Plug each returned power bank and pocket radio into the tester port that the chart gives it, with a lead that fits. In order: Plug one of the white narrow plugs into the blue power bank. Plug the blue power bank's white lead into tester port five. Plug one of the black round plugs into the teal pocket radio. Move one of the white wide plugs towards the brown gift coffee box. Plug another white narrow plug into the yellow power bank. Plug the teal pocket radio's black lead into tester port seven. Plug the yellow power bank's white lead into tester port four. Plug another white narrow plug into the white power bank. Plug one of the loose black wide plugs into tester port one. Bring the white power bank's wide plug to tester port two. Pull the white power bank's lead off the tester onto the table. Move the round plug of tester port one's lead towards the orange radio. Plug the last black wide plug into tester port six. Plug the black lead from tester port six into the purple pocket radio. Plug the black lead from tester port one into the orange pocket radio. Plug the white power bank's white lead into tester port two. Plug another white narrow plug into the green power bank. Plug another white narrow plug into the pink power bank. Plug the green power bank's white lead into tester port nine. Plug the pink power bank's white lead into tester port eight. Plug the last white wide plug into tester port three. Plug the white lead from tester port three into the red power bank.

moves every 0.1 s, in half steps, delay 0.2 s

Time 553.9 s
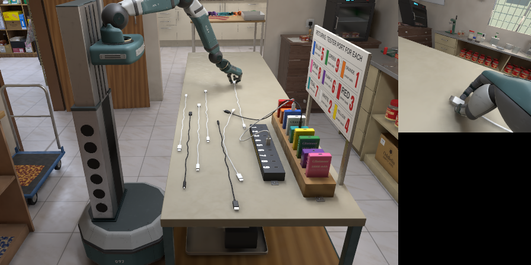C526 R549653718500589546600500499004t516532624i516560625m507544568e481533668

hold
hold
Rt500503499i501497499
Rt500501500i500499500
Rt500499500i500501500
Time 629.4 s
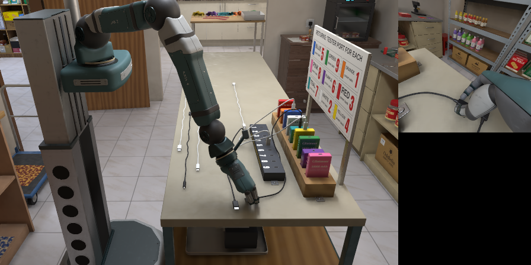C526 R540654449538589526528516405005t515531624i516561625m506544574e476527488

R503504503494492500500m500500497
R505504505479478499500t500506498i500496499m500500497
R510504508472468503500m500500497
R512502507474464511500m500500497
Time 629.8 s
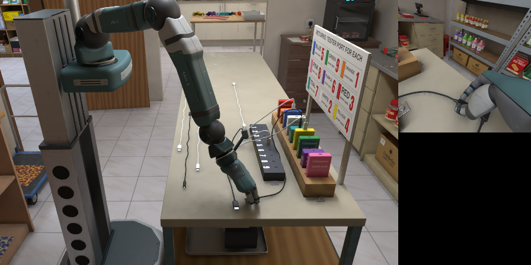C526 R540654450536590522535509407005t515532624i516560625m507544572e476527489

R514502507476462518500t501505499m500500497
R514502507479460524500
R514502507482460525500m500500497
R514504505481460523500
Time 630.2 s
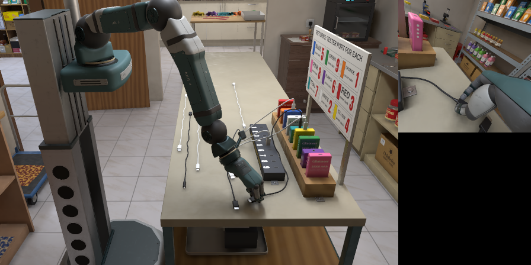C526 R542654451520597514559499419005t515532624i516560625m507544568e477528490

R512504505478460520500
R512504507478458518500
R511504510477458516500
R510504508475460515500
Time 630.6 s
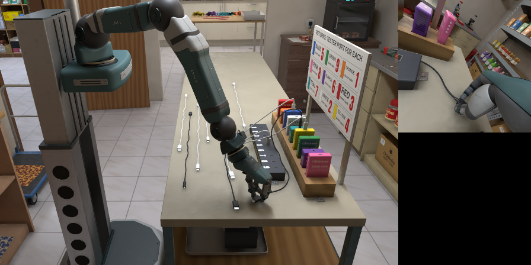C526 R544654451502600502580500441005t516532624i516560625m507544566e478528492

R508504508474460513500
R508504508472460511500
R508506508471460509500
R507506511469460508500
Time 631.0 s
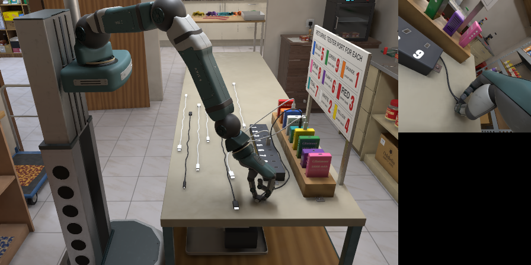C526 R546654452494598482595500467004t516532624i516560625m507544566e480528494

R504506509475470506500
R503506503488486503500
R500504502496496501500
hold
